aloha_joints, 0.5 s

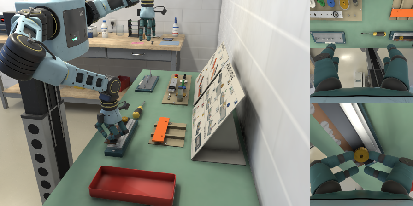R joints 79 67 -117 125 -117 63 -84, 330 -249 43, 0 0 -100, 85 -52 0, 23, tips 19 -19 109, 19 20 109, -19 13 106, -19 -14 106. L joints 113 59 -91 121 -70 100 -26, 381 198 355, 0 0 -100, 0 -100 0, 112, tips 19 66 131, 19 -66 131, -19 -66 131, -19 66 131. Torso joints 842. Base. Camera 638 -1050 577, -16 90 -41, 98 18 0
[1.968, 1.023, -1.582, 2.111, -1.222, 1.742, -0.453, 1.00, 0.019, 0.066, 0.131, 0.019, -0.066, 0.131, -0.019, -0.066, 0.131, -0.019, 0.066, 0.131, 1.378, 1.174, -2.040, 2.180, -2.042, 1.103, -1.457, 0.20, 0.019, -0.019, 0.109, 0.019, 0.020, 0.109, -0.019, 0.013, 0.106, -0.019, -0.014, 0.106, 0.842, 0.000, 0.000, 0.000]

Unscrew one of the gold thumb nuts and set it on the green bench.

[1.968, 1.024, -1.582, 2.111, -1.221, 1.743, -0.454, 1.00, 0.019, 0.066, 0.131, 0.019, -0.066, 0.131, -0.019, -0.066, 0.131, -0.019, 0.066, 0.131, 1.495, 1.098, -2.135, 2.105, -1.960, 1.061, -2.717, 0.07, 0.019, -0.017, 0.108, 0.019, 0.017, 0.107, -0.019, 0.014, 0.106, -0.019, -0.014, 0.106, 0.842, 0.000, 0.000, 0.000]
